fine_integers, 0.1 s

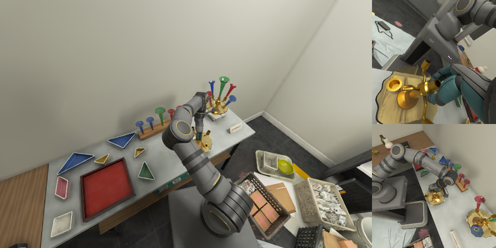R 447 1 153, 0 0 -100, -94 34 0, 22, tips 7 22 104, 19 59 105, 5 56 104. Camera 38 183 768, 63 -16 -76, -21 -98 3
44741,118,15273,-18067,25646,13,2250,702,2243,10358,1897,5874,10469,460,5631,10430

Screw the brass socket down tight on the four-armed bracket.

44558,-176,15360,-18446,25475,-71,2168,702,2143,10358,1997,5874,10469,460,5731,10430
